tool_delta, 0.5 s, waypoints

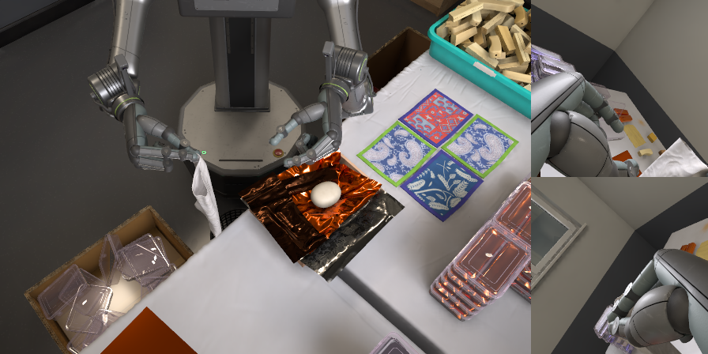R -126 700 505, 95 10 -28, -29 2 -96, 0, tips 14 50 149, 22 61 150, 8 54 74, -12 51 67, -26 49 60. L 54 727 539, -85 27 -45, -46 1 89, 24, tips 18 -27 148, 18 -85 149, 8 -52 89, -12 -48 78, -26 -46 71. Camera 1842, 2 84 55, 100 -2 0

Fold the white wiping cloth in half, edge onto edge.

R521486500504500495500t505516495i500485494m500500500r500499500l501500500 L504500500499500500501t500500500i500500500m500500499r500500500l500500500
